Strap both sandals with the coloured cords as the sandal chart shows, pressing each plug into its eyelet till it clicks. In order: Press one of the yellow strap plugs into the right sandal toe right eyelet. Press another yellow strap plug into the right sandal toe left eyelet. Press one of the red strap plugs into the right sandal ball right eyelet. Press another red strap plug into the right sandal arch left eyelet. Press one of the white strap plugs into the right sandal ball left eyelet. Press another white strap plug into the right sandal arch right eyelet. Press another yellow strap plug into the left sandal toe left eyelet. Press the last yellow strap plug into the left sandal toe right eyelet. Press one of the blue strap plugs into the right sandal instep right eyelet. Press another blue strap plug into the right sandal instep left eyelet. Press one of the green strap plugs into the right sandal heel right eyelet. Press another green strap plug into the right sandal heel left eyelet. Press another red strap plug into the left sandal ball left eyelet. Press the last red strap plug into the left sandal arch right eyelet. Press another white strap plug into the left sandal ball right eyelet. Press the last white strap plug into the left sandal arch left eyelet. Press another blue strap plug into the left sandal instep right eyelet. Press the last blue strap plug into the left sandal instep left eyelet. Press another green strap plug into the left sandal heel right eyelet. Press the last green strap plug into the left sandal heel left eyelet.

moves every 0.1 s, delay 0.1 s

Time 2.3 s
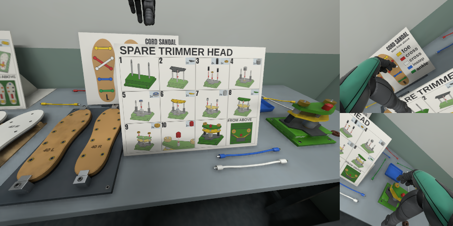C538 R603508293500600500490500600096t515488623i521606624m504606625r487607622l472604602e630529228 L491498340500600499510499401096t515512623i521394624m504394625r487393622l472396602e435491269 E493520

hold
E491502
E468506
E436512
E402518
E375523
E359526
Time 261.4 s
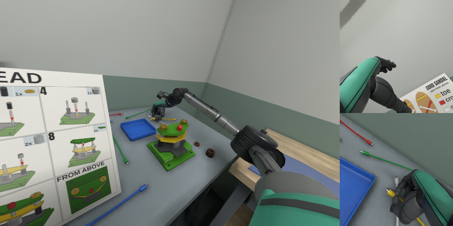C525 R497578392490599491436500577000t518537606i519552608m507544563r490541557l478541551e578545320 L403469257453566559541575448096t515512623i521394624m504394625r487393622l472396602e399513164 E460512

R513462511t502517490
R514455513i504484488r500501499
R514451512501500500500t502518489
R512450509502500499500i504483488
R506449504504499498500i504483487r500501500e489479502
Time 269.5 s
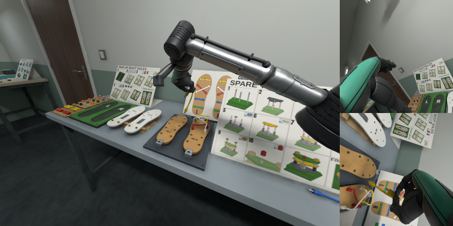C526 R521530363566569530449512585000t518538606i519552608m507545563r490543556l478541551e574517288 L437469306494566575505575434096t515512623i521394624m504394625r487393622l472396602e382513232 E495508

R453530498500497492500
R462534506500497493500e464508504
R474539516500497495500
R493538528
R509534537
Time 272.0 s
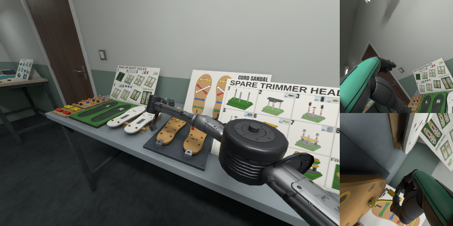C526 R516564395586531540453520586000t518538606i519552608m507545563r490543556l478541551e541538292 L437469306494566575505575434096t515512623i521394624m504394625r487393622l472396602e382513232 E495508

R500504499
R499503498
R499502497
R498502497
R497503498
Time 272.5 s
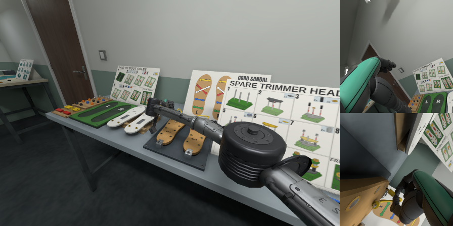C526 R516566394587530540453520586000t518538606i519552608m507545563r490543556l478541551e541539292 L437469306494566575505575434096t515512623i521394624m504394625r487393622l472396602e382513232 E495508

R497504499
R497503500i504482486
hold
hold
hold
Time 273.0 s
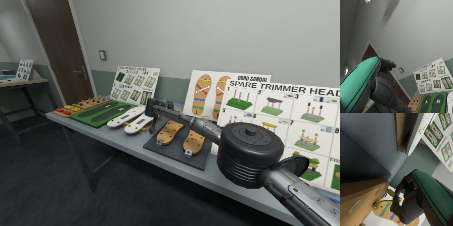C526 R515566394587530540454520586000t518538606i519552609m507545563r490543556l478541551e540539292 L437469306494566575505575434096t515512623i521394624m504394625r487393622l472396602e381513232 E495508

R498505500
R498507500
R497509499
R497510499
R497511499
R497512500499500501500
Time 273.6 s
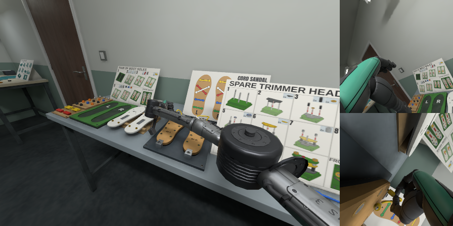C526 R515567395587529540454520586000t518538606i519552609m507545563r490543556l478541551e540540292 L437469306494566575505575434096t515512623i521394624m504394625r487393622l472396602e381514232 E495508

R497512500
hold
hold
R498509501
R498506503
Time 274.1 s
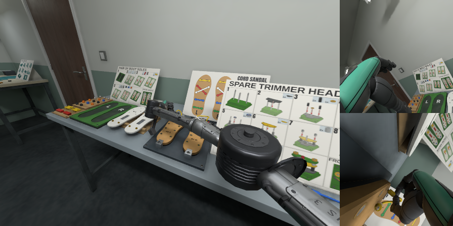C526 R515567395587529540454519587000t518538606i519552609m507545563r490543556l478541551e539540292 L437469306494566575505575434096t515512623i521394624m504394625r487393622l472396602e381514232 E495508

R498507503
R499505502
R499506500
R499508500
R498509500
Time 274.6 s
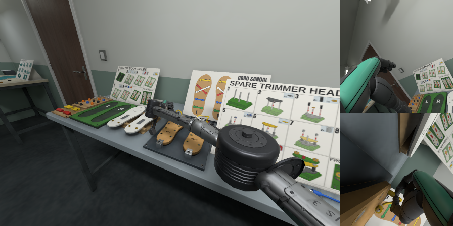C526 R515568395587530540454520586000t518538607i519552608m507545563r490543556l478541551e538541291 L437469306494566575505575434096t515512623i521394624m504394625r487393622l472396602e382513232 E495508

R498510499
hold
R498511500
hold
hold
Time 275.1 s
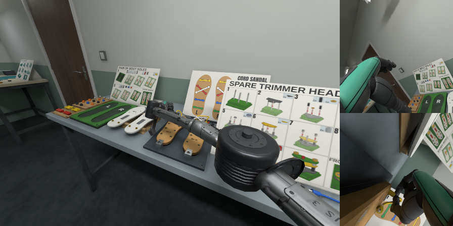C526 R515568395587530540454519587000t518538607i519552609m507545563r490543556l478541551e538541292 L437469306494566575505575434096t515512623i521394624m504394625r487393622l472396602e381514232 E495508

R499505500
R500500499
R500499499t502513492i503488491m500500502r500499502l500499501
R500499499t500502498i500500496m500499505r500499503l501498505
Rt500495500i499509499m500497508r500498508
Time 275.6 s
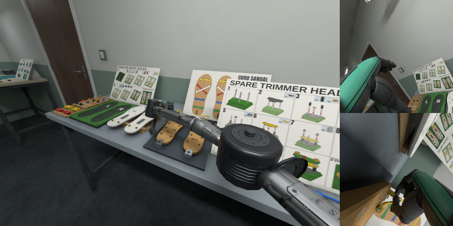C526 R516568394587530540454520586000t518538606i519552609m507545563r490543556l478541551e540540291 L437469306494566575505575434096t515512623i521394624m504394625r487393622l472396602e382513232 E495508

Rt500493500i499510499m499499509r500499505l500499504
Rt499493501i499509500
Ri499504501r500500502l500500502
Rt500499500m500500502
Rt500497500i500503500r500500502
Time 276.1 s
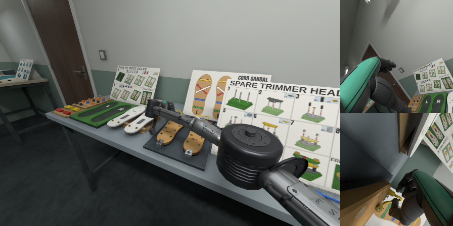C526 R516568394587530540454520586007t518531607i518563608m506544573r490541563l478539557e540540291 L437469306494566575505575434096t515512623i521394624m504394625r487393622l472396602e382513232 E495508

R497498499t500495500i500505500r500500502l500500502
R495496497r500499501
R492490496r500499501
R492485496l501500501
R494479496499499502500
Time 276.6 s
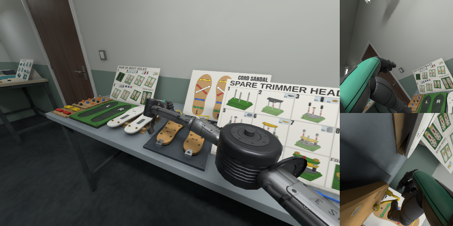C526 R514566394587530540454520586015t518526607i518568608m506543575r490540566l478539559e539539291 L437469306494566575505575434096t515512623i521394624m504394625r487393622l472396602e382513232 E495508

R499476496499499505500
R503478495498497509500
R504485492497496513500
R504491491496495515500
R504494491496495516500
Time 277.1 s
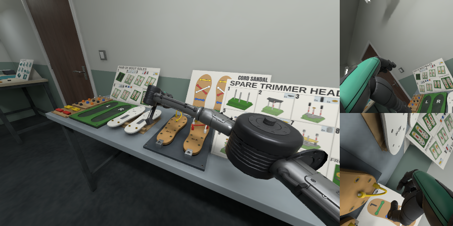C526 R512556391581541542448517584015t518526607i518568608m506543575r490540566l479539560e547534293 L437469306494566575505575434096t515512623i521394624m504394625r487393622l472396602e382513232 E495508

R504496491496495516500
R504496491496495516500
R504496492497495514500
R504496493497496513500
R503497494497497511500
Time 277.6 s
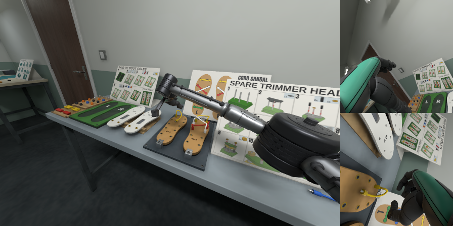C526 R514554387562564546437505577015t518526607i518568608m506543575r490540566l479539560e563535293 L437469306494566575505575434096t515512623i521394624m504394625r487393622l472396602e382513232 E495508

R502498496498498508500
R501499498499499504500
hold
hold
hold
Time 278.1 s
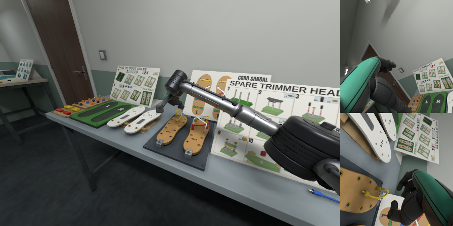C526 R514554385552572546434500575015t518526607i518568608m506543575r490540566l479539560e569536293 L437469306494566575505575434096t515512623i521394624m504394625r487393622l472396602e382513232 E495508

hold
R505489491501501503500
R510478482503502507500
R516466474505503511500e535493492
R519461469506503513500e538492489
R521457466506503514500
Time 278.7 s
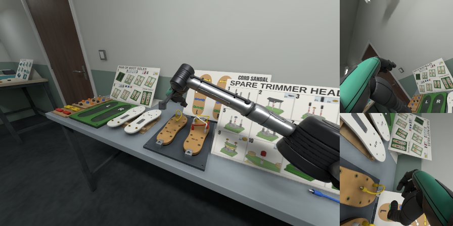C526 R517546379547574548436491576015t518526607i518568608m506543575r490540566l479539560e577534291 L437469306494566575505575434096t515512623i521394624m504394625r487393622l472396602e382513232 E495508

R520456465506504514500
R521458465505504513500
R520458465505504513500
R520457466506504514500
R520457465506504514500e523490484
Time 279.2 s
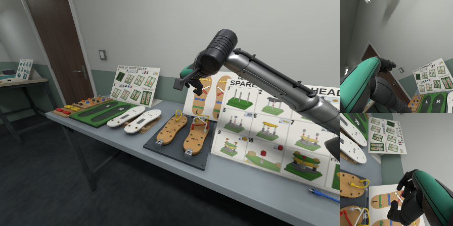C526 R527525361531578554446468577015t518526607i518568608m506543575r490540566l479539560e594532283 L437469306494566575505575434096t515512623i521394624m504394625r487393622l472396602e382513232 E495508

R521457465506504514500
R521457465506504514500
R520458465506504514500
R520458466506504514500
R520457466506504513500
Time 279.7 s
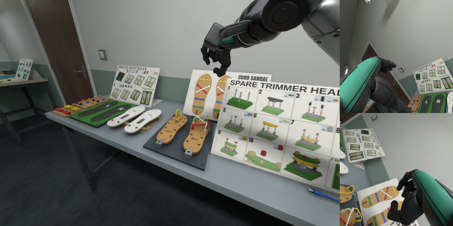C526 R537503344515577562462447575015t518526607i518568608m506543575r490540566l479539560e605528275 L437469306494566575505575434096t515512623i521394624m504394625r487393622l472396602e382513232 E495508

R520457465505503513500
R520458465506503514500e511487485
R520459466506504514500
R519462468506504513500
R517466471505503511500
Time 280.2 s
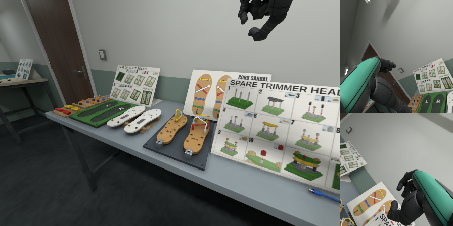C526 R546481326501571570482431570015t518526607i518568608m506543575r490540566l479539560e611523268 L437469306494566575505575434096t515512623i521394624m504394625r487393622l472396602e382513232 E495508

R513472477504502509500
R510479483503502507500
R505488491
hold
hold
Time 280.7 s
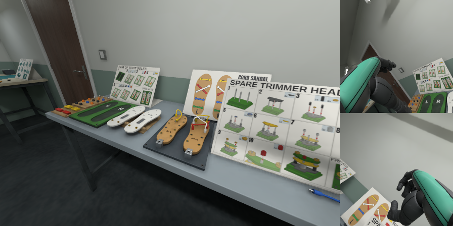C526 R552468316494566575495425566015t518526607i518568608m506543575r490540566l479539560e612520265 L437469306494566575505575434096t515512623i521394624m504394625r487393622l472396602e382513232 E495508

hold
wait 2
Li499500500m500507500r500502500
Li497500500m500533494r500520501l501508504
Li495500500m501556473r501552487l503537506
Li495500500m502552457r502563457l507561486
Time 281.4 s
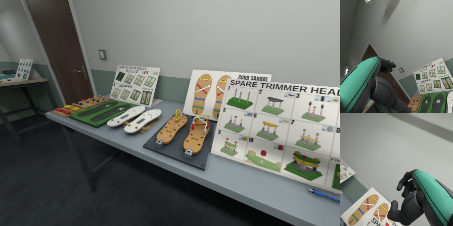C526 R552468316494566575495425566015t518526607i518568608m506543575r490540566l479539560e612520265 L437469306494566575505575434096t515512623i520394624m504405625r488398622l472397603e382513232 E495508

Lm502529460r502543447l506555457
Lr502515460l505527453
Lm501502491r501501486
Lm500500494r500500498l500499491
Lm500500496r500500498
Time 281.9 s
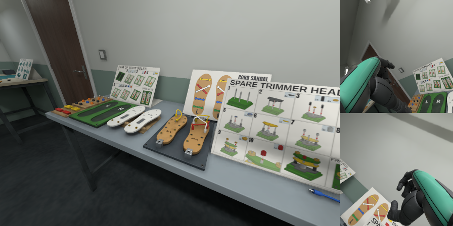C526 R552468316494566575495425566015t518526607i518568608m506543575r490540566l479539560e612520265 L437469306494566575505575434072t515512623i515395624m506457578r490460569l479461562e382513232 E495508

Lr500499497l500500499 B500501499
Lr500500498l500500499 B503504492
Lr500500498 B508509479
B513514463
B518519450
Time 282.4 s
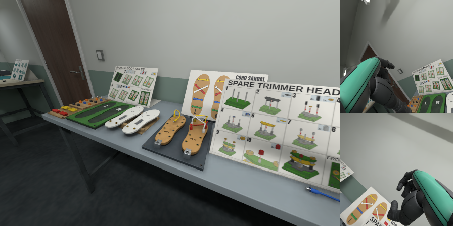C526 R552468316494566575495425566015t518526607i518568608m506543575r490540566l479539560e612520266 L437468306494566575505575434072t515512623i515395624m506456574r490460567l479461560e381513232 E495508

B523523439
B526527431
B528528425
B529529422
B529528424
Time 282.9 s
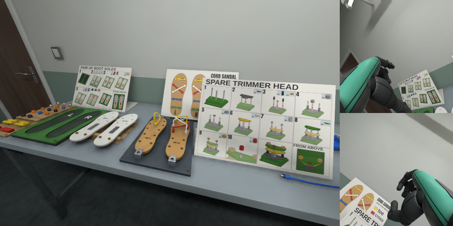C526 R552468316494566575495425566015t518526607i518568608m506543575r490540566l479539560e612520265 L437469306494566575505575434072t515512623i515395624m506456574r490460566l479461560e382513232 E495508

B527527428
B524525436
B520521446
B515516459
B510510473
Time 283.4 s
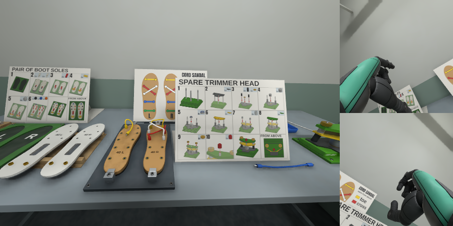C526 R552468316494566575495425566015t518526607i518568608m506543575r490540566l479539560e612519265 L437469306494566575505575434072t515512623i515395624m506456574r490460566l479461560e382513231 E495508

B504505488
hold
hold
hold
hold
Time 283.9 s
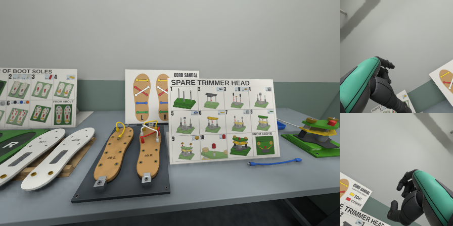C526 R552468316494566575495425566015t518526607i518568608m506543575r490540566l479539560e612520265 L437469306494566575505575434072t515512623i515395624m506456574r490460566l479461560e382513232 E495508

hold
hold
hold
hold
hold
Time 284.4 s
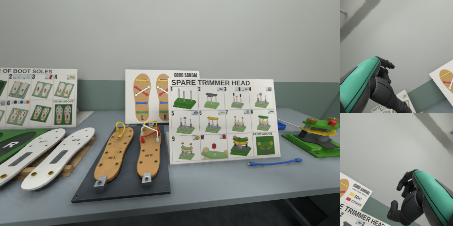C526 R552468316494566575495425566015t518526607i518568608m506543575r490540566l479539560e612520265 L437469306494566575505575434072t515512623i515395624m506456574r490460566l479461560e382513232 E495508

hold
hold
L501507503498504502500t500495502i500510502
L503515508496508504500t500490501i500516500
L503523512495513505500t500489501i500516497
L505527515494516506500t500489500i500512491
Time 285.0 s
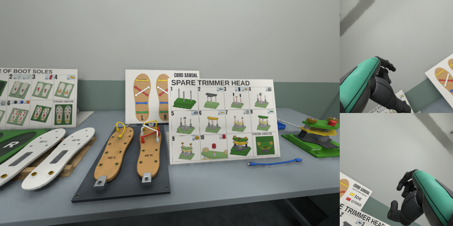C526 R552468316494566575495425566015t518526607i518568608m506543575r490540566l479539560e612520265 L438473308497569573498573431058t515505624i515408625m506456574r490460566l479461560e381515231 E495508

L505529516493517507500t500490496i501511484
L505530516493517507500t500489489i501511486
L505530515493517507500t500488483i501510491
L505530516493517506500t500491486i501510498
L506530516492517506500t501489492i501505500
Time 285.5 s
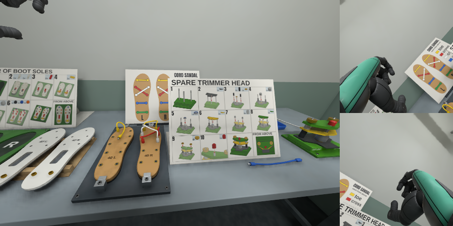C526 R552468316494566575495425566015t518526607i518568608m506543575r490540566l479539560e612520265 L441489316508577563468562428031t516487612i516426607m506456574r490460566l479461560e378522230 E495508

L506530516492516507500t501489497i500504500
L506529516493516507500t500498499i500502499e501503506
L506530516493517507500t500495498i501509497m500500497r500500498l500500498
L506530516493517507500t501500500i500501500m499500500r500500501l501500500
L506530517493517507500t501498500m500500501r500500501
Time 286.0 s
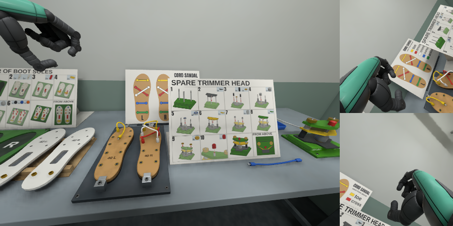C526 R552468316494566575495425566015t518526607i518568608m506543575r490540566l479539560e612520265 L444505323515586548440547435016t516477606i518435606m506457573r490460565l479461559e379525233 E495508

L506530517493517507500i499499501m500500501r500500501l500500501
L506530516493517507500t500494498i501506498m500500498r500500498l500499498
L507530516493516507500t500499500i500501500m500499500r500500499l499500500
L507530516493516507500t500499501i500497501m500500501l500500501
L507530517493517507500t500501501r500500501l500500501
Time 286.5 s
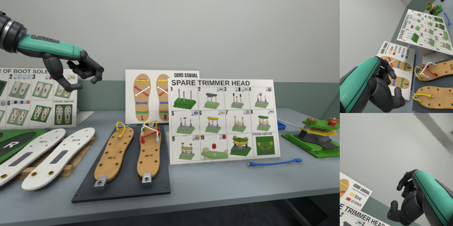C526 R552468316494566575495425566015t518526607i518568608m506543575r490540566l479539560e612520265 L448521331516593532418531452012t517473606i518436607m506456573r490460565l478461559e383527244 E495508

L507530517493517507500e517500528
L507530516492516507500e519500528
L507530515493516508500e521500528
L507531516493517508500e525501530
L507530517493517507500e528500529
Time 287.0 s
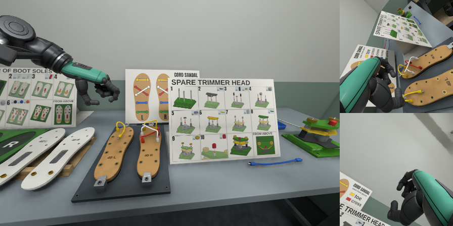C526 R552468316494566575495425566015t518526607i518568608m506543575r490540566l479539560e612519265 L451537339511598515404514476015t517474606i518432608m506457574r490460566l478461559e392528258 E495508

L508531516493516507500
L508531515493516507500
L506536513494513507500
L505539510496510505500
L502535506498506503500
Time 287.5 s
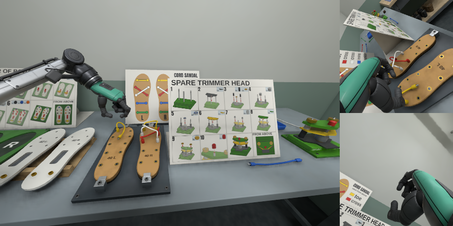C526 R552468316494566575495425566015t518526607i518568608m506543575r490540566l479539560e612520265 L454555346502600501400502502015t517474606i518432608m506457574r490460566l478461559e407529272 E495508

L501527502
L500514500
L500505500
hold
hold
L500504499t500497500i500503500
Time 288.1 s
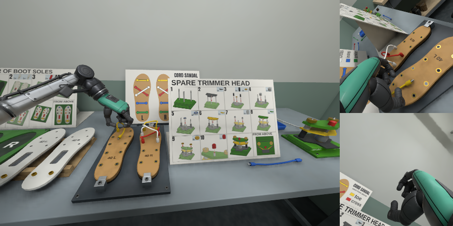C526 R552468316494566575495425566015t518526607i518568608m506543575r490540566l479539560e612520265 L455565347500600500400500506015t517474606i518432608m506457574r490460566l478461559e410534275 E495508

L500509498t500495500i500505500
L500514498t500497500i500503500e495503498
L501516499t500496498i500504498m500500499r500500499
L501514499t500501500i500502500m500499500r500500501
L501512499i500502500m500499500r499500500
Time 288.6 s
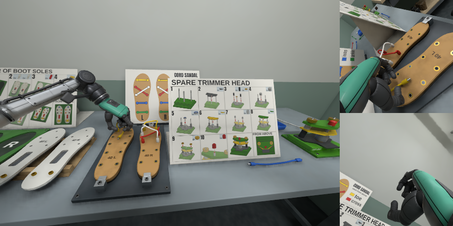C526 R552468316494566575495425566015t518526607i518568608m506543575r490540566l479539560e612519265 L455570347500600500400500506009t517470606i518436608m506457574r490460566l478461559e408536274 E495508

L500508500t501497499i501506498m500500498r500500498l501500498
L500506500t501500500i500501500m500500501r500499500l501500500
L500503500t501496499i501504499m500500499r500500499l500500499
L500503499t500501501i500497501m500500502r500500501l500500501
Lm500500501r500500501
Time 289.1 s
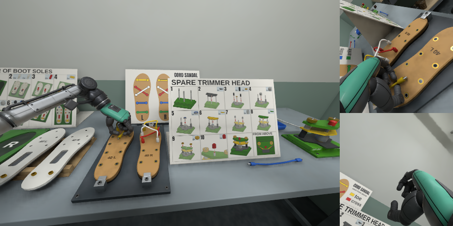C526 R552468316494566575495425566015t518526607i518568608m506543575r490540566l479539560e612519265 L455574347500600500400500506006t518469606i518439607m506456574r490460565l479461559e408538273 E495508

Lt499497501i500504501
Li500504501
Lt500496500i500505500
L500500500t500497500i500505500
Li500505500
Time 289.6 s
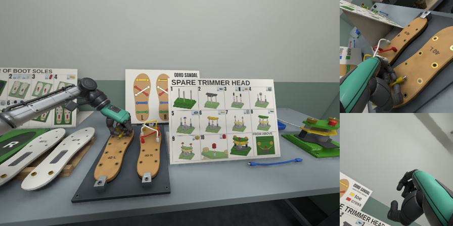C526 R552468316494566575495425566015t518526607i518568608m506543575r490540566l479539560e612519265 L455575346500600500400500506000t517465606i518442608m506456574r490460566l479461559e407538273 E495508

Lt500498500i501505500
Lt500502500i500501500
Lt501496497i501506496m500500499r500500499l500500499
Lt501492495i502509494m500500497r500500497l500500497
Ll501500497
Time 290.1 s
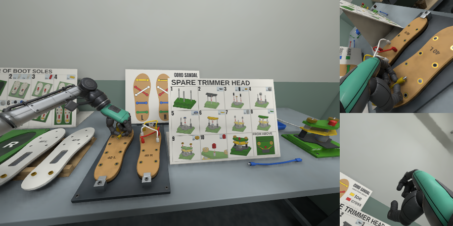C526 R552468316494566575495425566015t518526607i518568608m506543575r490540566l479539560e612519265 L455575347500600500400500506000t517464606i519446608m506457574r490460566l479461559e408538273 E495508

L500497500m500500497r500500497
L500494500m500500497r500500497l501499498
L499490500t500492496i499508496m500500497l500500498
L496488500m500500497r500500497l500500498
L495489500t500491496i500509495m500500497r500500497l500500498
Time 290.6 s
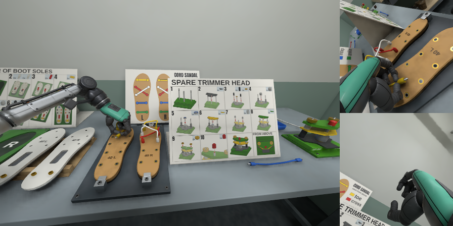C526 R552468316494566575495425566015t518526607i518568608m506543575r490540566l479539560e612519265 L455573347500600500400500506000t518463606i521448607m506456569r490460561l479460555e408537273 E495508

Lt501490495m500500497l500499498
Li502509494m500500497r500499497l500499498
Lm500500497l500499498
Lm500499498
L500499499m500499498r499499499l500499499
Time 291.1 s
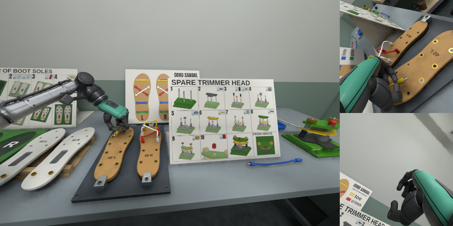C526 R552468316494566575495425566015t518526607i518568608m506543575r490540566l479539560e612519265 L454570347500600500400500506000t518463606i519448608m506456565r490459557l478459552e408536273 E495508

L500491500501500500500m500499499
L501479501504500500500r500499499
L503476502509499500500r500498499
L504482503514499499500
L504490504517498499500e480499485
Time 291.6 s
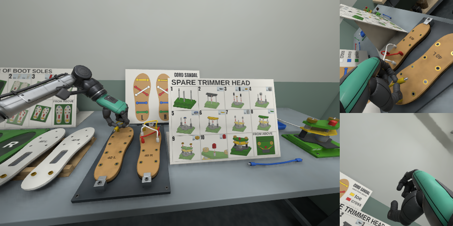C526 R552468316494566575495425566015t518526607i518568608m506543575r490540566l479539560e612519265 L454564347500600506400500506000t518463606i519448608m506455563r490458556l478458551e407534272 E495508

L504494505518498499500t501490495i502510494
L504496505518498499500t501488494i502511493
L505497505518498499500t501490495i502509494
L505497505519498499500t501491496i502509495
L505496505519498499500i501509495
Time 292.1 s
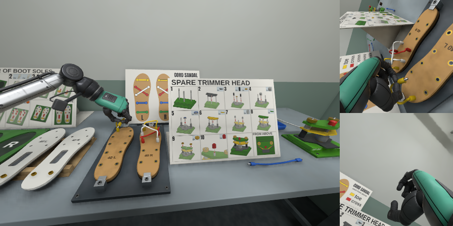C526 R552468316494566575495425566015t518526607i518568608m506543575r490540566l479539560e612519265 L457561351501593537400500502000t518462606i520448608m506455563r490457556l478458551e397536265 E495508

L505497505518499499500
L505497505518499499500
L505498505518498499500e489504487
L505497506518498498500e490504487
L505497506518498499500e491505488
